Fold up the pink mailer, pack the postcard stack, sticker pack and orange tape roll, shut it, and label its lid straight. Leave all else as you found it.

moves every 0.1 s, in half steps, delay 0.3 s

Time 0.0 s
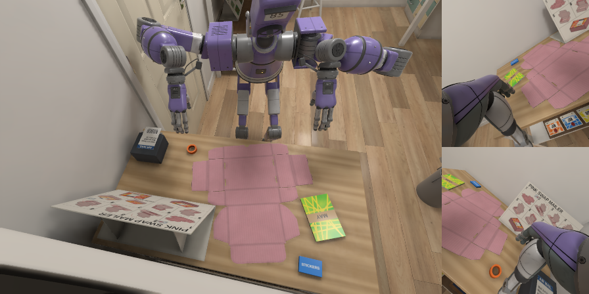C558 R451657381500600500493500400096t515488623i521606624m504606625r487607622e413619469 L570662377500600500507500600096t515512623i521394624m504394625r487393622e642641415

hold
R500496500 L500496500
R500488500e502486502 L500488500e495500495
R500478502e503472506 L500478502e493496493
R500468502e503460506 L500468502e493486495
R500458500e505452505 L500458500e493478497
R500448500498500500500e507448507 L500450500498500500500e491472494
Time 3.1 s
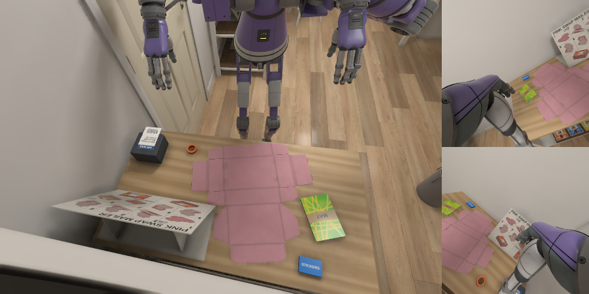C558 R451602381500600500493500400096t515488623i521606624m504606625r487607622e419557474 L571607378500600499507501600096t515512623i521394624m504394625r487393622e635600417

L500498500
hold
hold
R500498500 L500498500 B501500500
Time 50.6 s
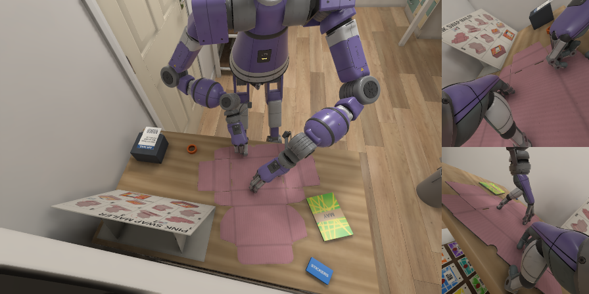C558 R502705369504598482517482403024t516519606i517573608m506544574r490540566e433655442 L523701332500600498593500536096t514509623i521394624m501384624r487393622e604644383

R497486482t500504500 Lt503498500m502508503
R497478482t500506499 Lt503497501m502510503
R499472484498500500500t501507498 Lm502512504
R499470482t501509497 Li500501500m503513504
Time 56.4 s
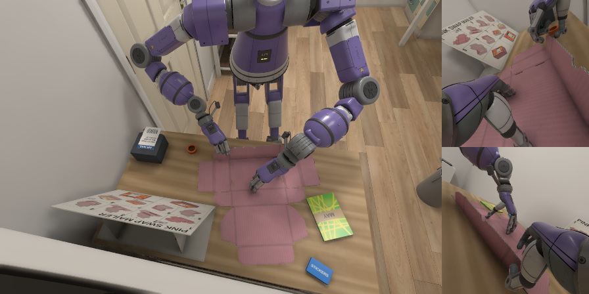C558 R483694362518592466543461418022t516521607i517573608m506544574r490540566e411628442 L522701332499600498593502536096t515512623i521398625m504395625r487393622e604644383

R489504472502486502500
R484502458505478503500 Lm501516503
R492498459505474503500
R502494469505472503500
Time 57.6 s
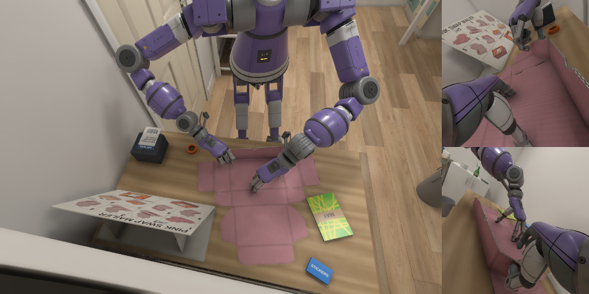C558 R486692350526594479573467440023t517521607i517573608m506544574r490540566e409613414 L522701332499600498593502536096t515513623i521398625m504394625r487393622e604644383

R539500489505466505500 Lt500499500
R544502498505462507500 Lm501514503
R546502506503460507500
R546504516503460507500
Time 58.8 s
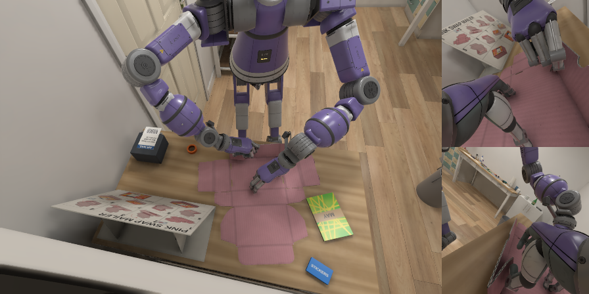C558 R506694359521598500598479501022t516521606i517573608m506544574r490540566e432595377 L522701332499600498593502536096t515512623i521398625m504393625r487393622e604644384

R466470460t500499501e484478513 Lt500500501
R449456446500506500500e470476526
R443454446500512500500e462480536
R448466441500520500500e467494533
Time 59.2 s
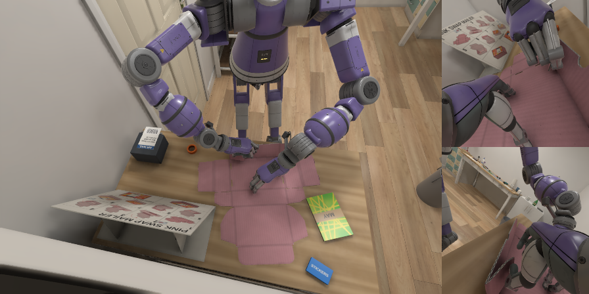C558 R503691355521598500598479501022t516521606i517573608m506544574r490540566e431593377 L522701332499600498593502536096t515513622i521398625m504393625r487393622e604644384

R452482430502530500500e476508525
R457498425502534500500e483522517
R457504423500536500500e486528515
R457512425500536500500e490534512
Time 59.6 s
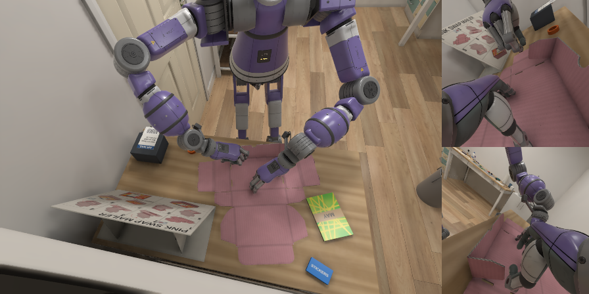C558 R493684345521598498597479491023t516521607i517573608m506544574r490540566e426590383 L522701332499600498593502536096t515513623i521398625m504394625r487393622e604644383

R453524423500534500500e497540507 Lt501499500
R451542426500530502500
R450552428498528500500 Lm501514503
R461560444498522500500
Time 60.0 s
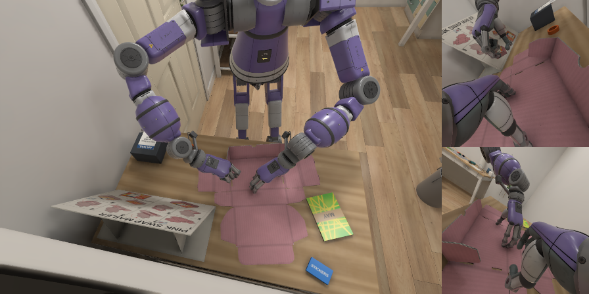C558 R483686327520598493591479464023t516521607i517573608m506544574r490540566e423598386 L522701332499600498593502536096t515513623i521398625m504394625r487393622e604644383

R473564462498514500500 Lt500499501
R486550478498508500500
R494526491
R499508496 Lt499499500
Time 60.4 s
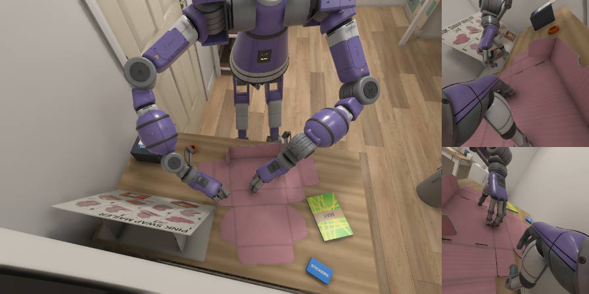C558 R475698315518598490584479450023t516521607i517573608m506544574r490540566e427609383 L522701332499600498593502536096t516512623i521398625m504394625r487393622e604644383

hold
hold
hold
hold
R502502500
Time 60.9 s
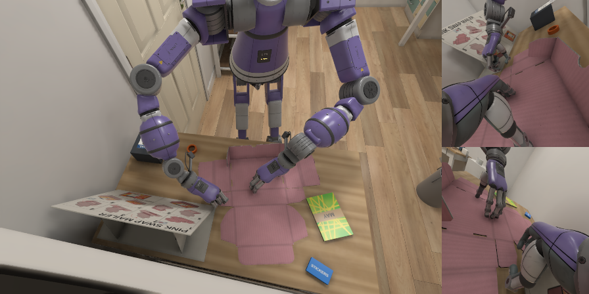C558 R474701314518598489583479449023t516521607i517573608m506544574r490540566e428612383 L522701332499600498593502536096t515512623i521398625m504393625r487393622e604644383

hold
hold
hold
Lt500499500
Lt500498500m501515504
Lt501497500
Lt501497500
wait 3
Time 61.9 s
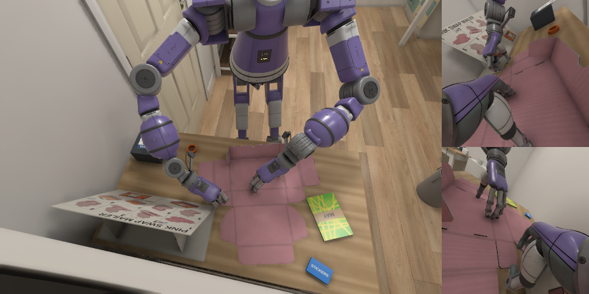C558 R474701315518598489583479449023t516521607i517573608m506544574r490540566e428612383 L522701332499600498593502536096t516509623i521397625m504393625r487393622e604644383

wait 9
Lm500515503
hold
hold
hold
hold
hold
hold
hold
hold
Lm501515503
R500504498
R502520500502500502500
R504538499503500504500
R510532500
R512514498
R516510499
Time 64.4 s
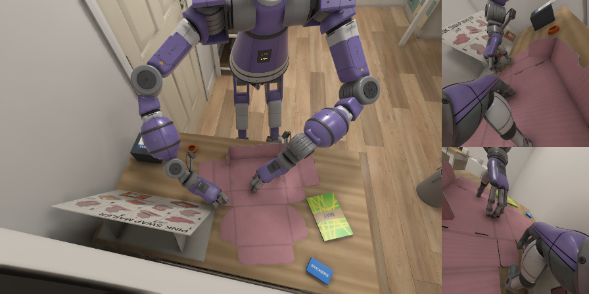C558 R475703315517598490583480449023t516521607i517573608m506544574r490540566e429612383 L522701332499600498593502536096t516509623i521397625m504394625r487393622e604644383

R520510500 Lt499501501
R526510499t502501501 Lt499503500
R528510499t503501501
R526510499t504502501 L512536508
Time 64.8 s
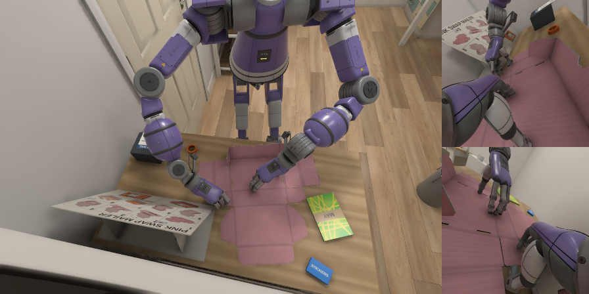C558 R476705315516598490583481448023t515520606i517573608m506544574r490540566e430614382 L522701332499600498593502536096t516509623i521396625m504394625r487393622e604644383

Rt505503501 Lt500501500m502510504
R518506501t506503500
R518500501t507504500 Lm502508504
R521492502t508505500 Lm502507504
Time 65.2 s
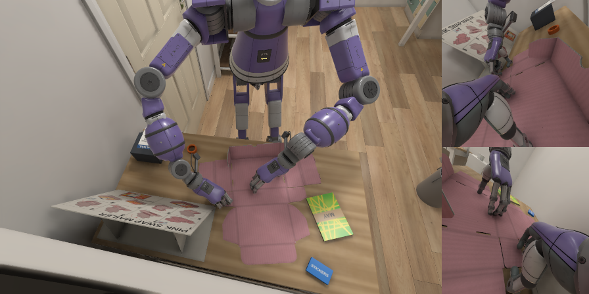C558 R477705315515598489584482448025t513519607i517573608m506544574r490540566e431613381 L522701332499600498593502536096t515512623i521396625m503398625r487393622e604644383

R523484502t508506499 Lm501506504
R523476502t509507498
R522472500502500498500t509509497 Lm501502503
R527472501t509509497 Lm501501503
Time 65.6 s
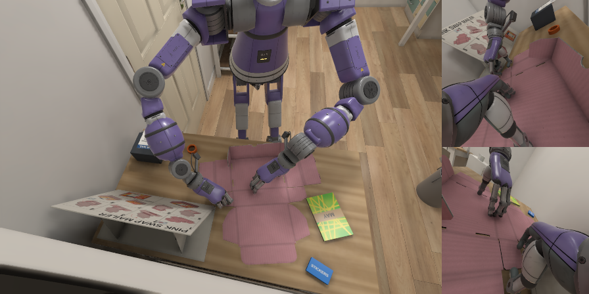C558 R478704315515598490584481449026t513517608i517573608m506544574r490540566e431613381 L522701332499600498593502536096t515512623i521396625m504399626r487393622e604644383

R529474503t509510496 Lm501500502
R531478502t509511497 Lm501499502
R527488501t509510497 Lm501498502
R496514501 Lm501497502
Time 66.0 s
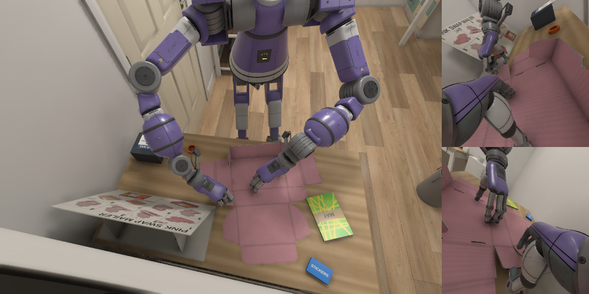C558 R480697315515598489584481449026t514518607i517573608m506544574r490540566e429608381 L522701332499600497593502536096t515512623i521396625m504399626r487393622e605644384

R460546503t507506500 Lm501497502
R456566502 Lm501497502
R476564501t503501502 Lm501497502
R494540499t501499502 Lm501496502
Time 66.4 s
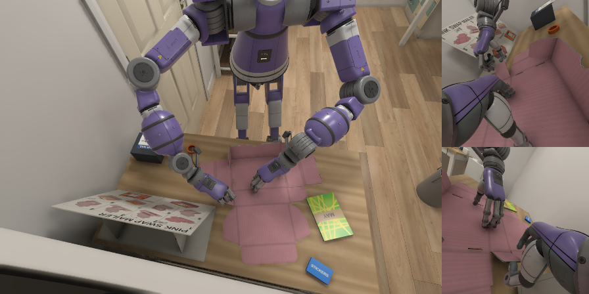C558 R478697315516598490584481449017t521526604i517573608m506544574r490540566e429607381 L523701332499600498593502536096t515512623i521396625m504397625r487393622e605644384

R502518500t500498502 Lm500495502
R522504500t499497501
R544500498t498497501 Lm500495502
R552482494499500494500t498499500 Lm500494502
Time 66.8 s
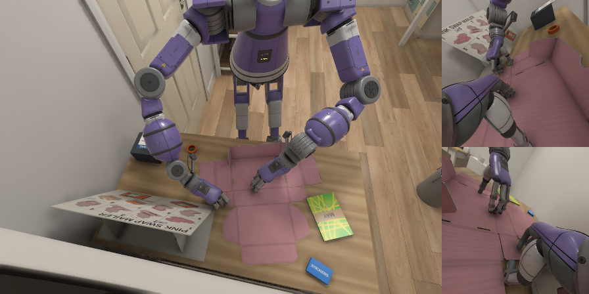C558 R475705315516598490584481449018t523526606i517573608m506544574r490540566e430614382 L523701332499600498593502536096t515512623i521396625m505396625r487393622e605644384

R557460487496500489500t499501499
R563448488493500487500 Lm501490501
R572450493495498487500t505507495 Lm502487500
R581470499498498488500t508508495 Lm503483499
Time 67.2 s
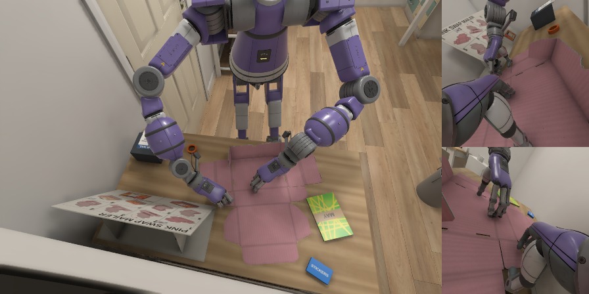C558 R480701314518598488583479449027t513516610i517573608m506544574r490540566e430612381 L523701332499600497593502536096t515512623i521396625m503401626r487393622e605644384

R590492501498498488500t509508496 Lm504480498
R590522503496500489500t508506498 Lm504478498
R579550499496500489500t506501501 Lm505478498
R556544494494502489500t503499501 Lm505481498
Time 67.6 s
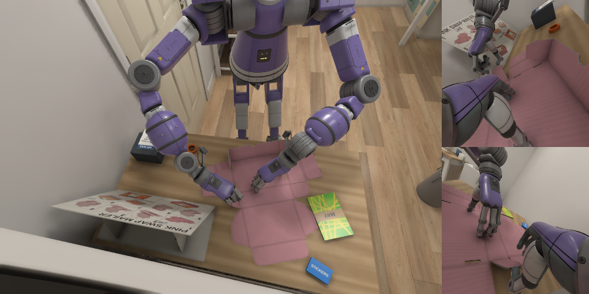C558 R490690313523596485582472450022t514521605i517573608m506544574r490540566e429607381 L523701332500600497593501537096t515512623i521396625m502403626r487393622e605644384

R538542499494502489500t501499502 Lm503484499
R523534502t499498502 Lm503485499
R508516499497500496500t498498502 Lm502489499
R499504496t497497502 Lm501495500
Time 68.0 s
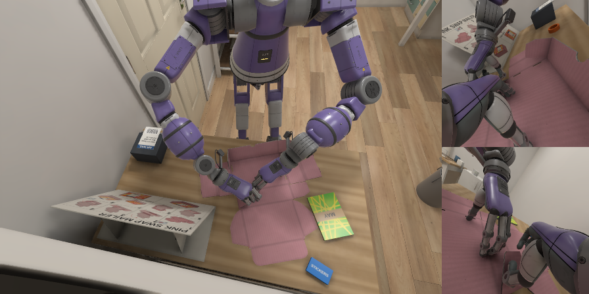C558 R506698313529594483580466451019t521525604i517573608m506544574r490540566e435617379 L524701332499600497593501537096t515512623i521396625m505393625r487393622e605644384

R495502497 Lm501497500
R473476497t496498501 Li500498499m500499501
R449446497t497498501 Lm500501501
R429428503t499499500 Lt501499500m500502502
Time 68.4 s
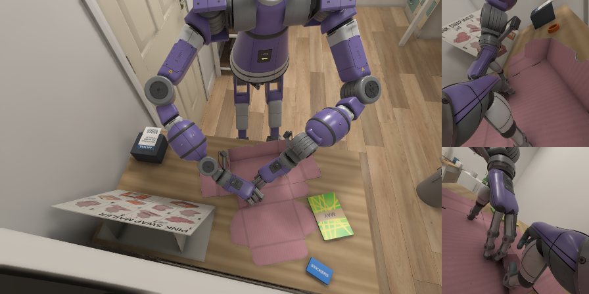C558 R508700314532593481579463451021t519522606i517573608m506544574r490540566e436622380 L524701332500600498593501537096t514513623i521395625m506385624r487393622e605644384

R425438514 Lt502498501i501496499m500504502
R420460527 Lm500505502
R412478541 Lt502497501i501495499m500506503
R408492550 Lm500507503
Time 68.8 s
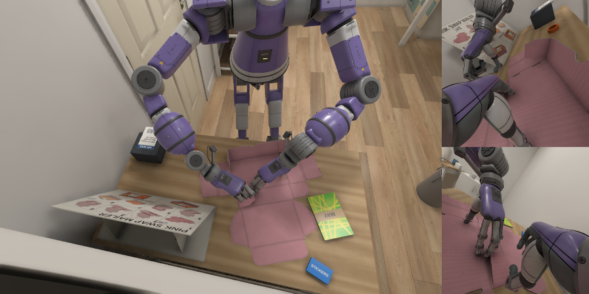C558 R495688315531593480579463451023t516521607i517573608m506544574r490540566e426611385 L524701332499600498593501536096t514513622i520396625m505386624r487393622e605644384

R410496552502498500500 Lt502496501i500501501m500508503
R414508553505494503500 Lm500510503
R420522552506486509500t500501500 Lt501496501m500511503
R429542546509478515500 Lt501496501m501512503
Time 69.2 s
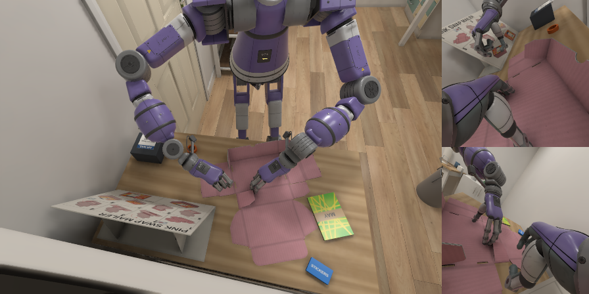C558 R477684325531593480579463452023t517521607i517573608m506544574r490540566e415606398 L523701332499600498593502536096t515513623i521393624m504387624r487393622e605644384

R440556540510474519500 Lt501495501m501513503
R457568529510476519500 Lm501513503
R475572519507484513500 Lt501494501m501514503
R489550508 Lm501515503
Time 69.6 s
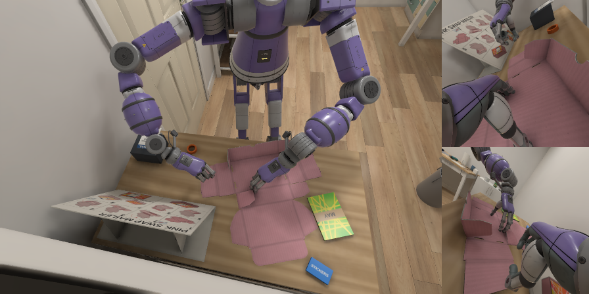C558 R462691336525596488588473461022t517521607i517573608m506544574r490540566e413605402 L523701332499600498593502536096t515512623i521394624m503388624r487393622e605644384

R496522501502498502500 Lt501495501m501516503
R499504496 Lt501498500m501517503
Lm501517504
Lt501498500m502518504
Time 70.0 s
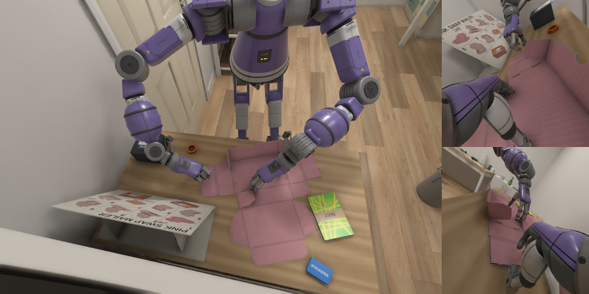C558 R458701339520598493592479467022t517521607i517573608m506544574r490540566e415609399 L523701332500600498593501536096t516509623i521394624m503389624r487393622e604644384

Lt500498501
Lm502519504
hold
Lm501520503
hold
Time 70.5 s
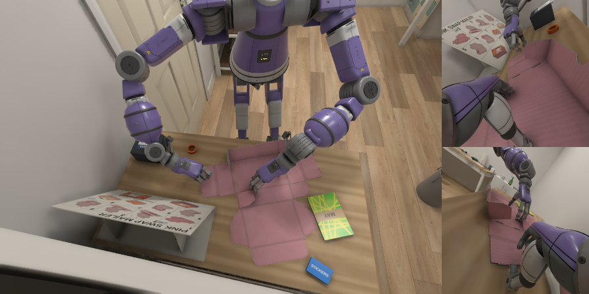C558 R458701339520598493592479467022t517521607i517573608m506544574r490540566e415609399 L522701332499600498593501536096t516509623i521394624m504391625r487393622e604644383

Lt499498500m501520503
Lm502521503
hold
Lm502522503
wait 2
Lm501523503
hold
Lm501524503r500499500
hold
Lm502524503
R500500498
R500478498 Lm502525502r500498499
R500450498 L512534510t499499500
R499432496e483454517 L518510519510500486500
R500430498e485454517 L524480532510498486500m501525503e524482496
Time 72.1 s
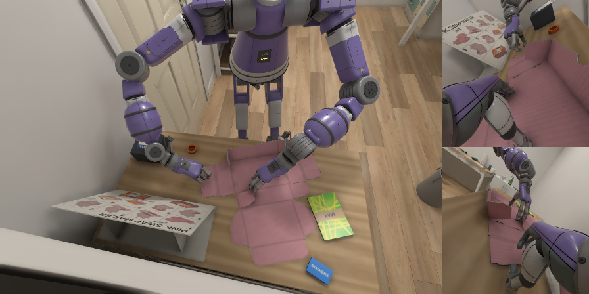C558 R458701339520598493592479467022t517521607i517573608m506544574r490540566e415608399 L522701332499600498593502536096t516509623i521394624m504392625r488394622e604644383

R500452500 L525480538508494490500t500502500m501521502
R500482502 L516496534503492495500t500503500m500498500r500501500
L509520525t500503500m499482498
L502528510502498500500t500502500m499480498
